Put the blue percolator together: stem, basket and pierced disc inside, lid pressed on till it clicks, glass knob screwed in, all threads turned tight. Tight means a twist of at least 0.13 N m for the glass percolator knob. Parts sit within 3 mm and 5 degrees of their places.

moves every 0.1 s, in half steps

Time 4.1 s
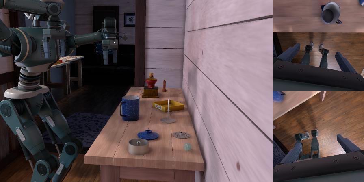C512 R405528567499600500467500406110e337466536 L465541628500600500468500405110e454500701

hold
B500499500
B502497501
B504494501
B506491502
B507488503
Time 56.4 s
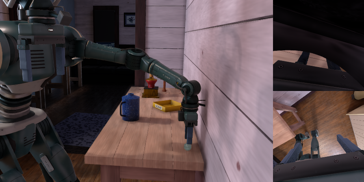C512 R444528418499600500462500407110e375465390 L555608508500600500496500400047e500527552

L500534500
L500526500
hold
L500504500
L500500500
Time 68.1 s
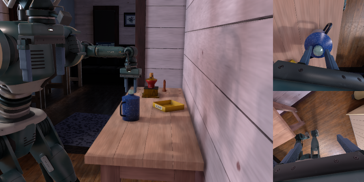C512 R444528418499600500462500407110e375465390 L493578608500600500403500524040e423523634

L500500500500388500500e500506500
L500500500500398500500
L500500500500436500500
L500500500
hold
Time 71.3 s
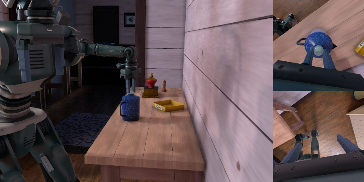C512 R444528418500600500462500407110e375465390 L494578608500600500576500565027e424520634

hold
L502504502
hold
R500500500
hold
L500512500500502500500e498504500
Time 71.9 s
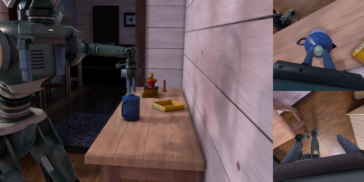C512 R444528418499600500462500407110e375465390 L494578608500600500568500574027e424519634

L500526500500506500500e500504500
L500532500500514500500e500502500
L500534500500520500500e500500500
L498534502500524502500e500502500
L496534503500526502500
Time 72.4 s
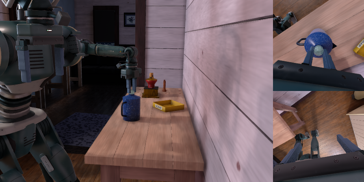C512 R444529418500600500462500407110e375465390 L495578608501600500576499565027e424520634

L496534503500522502500
hold
hold
L497526505
L498518502
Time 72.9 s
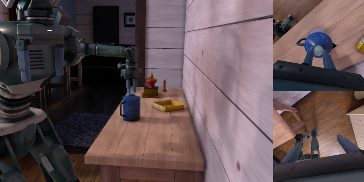C512 R444529418500600500462500407110e375465390 L495578608501600500581499559027e424520634

L498512502
L498506500500504502516
hold
L500502500
hold
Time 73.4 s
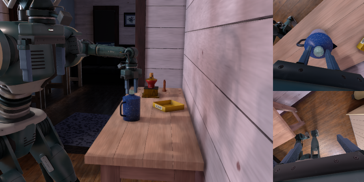C512 R444528418499600500462500407110e375465390 L494579608500600500582500558043e424520634

L500498500
L500488500
L500472500500500500529
L497456507
L493442516500498502500e494510499
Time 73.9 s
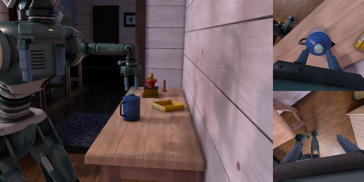C512 R444528418499600500462500407110e375465390 L494573608500600500582500557055e424519634

L486434533
L480432546500498500500e474492501
L478440549500496500500e474476501
L481450544e476470500
Re502494500 L486464535e484472499
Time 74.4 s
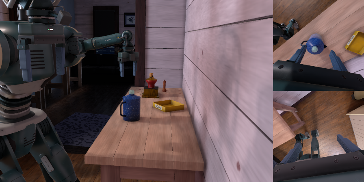C512 R444528418499600500462500407110e375465390 L489555619500600500580500560072e418517634

L490478522e488480500
L496490511
hold
hold
hold
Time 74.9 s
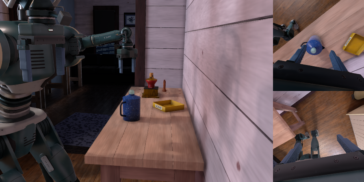C512 R444528418499600500462500407110e375465390 L488552622500600500580500560072e416514634

hold
hold
hold
hold
hold
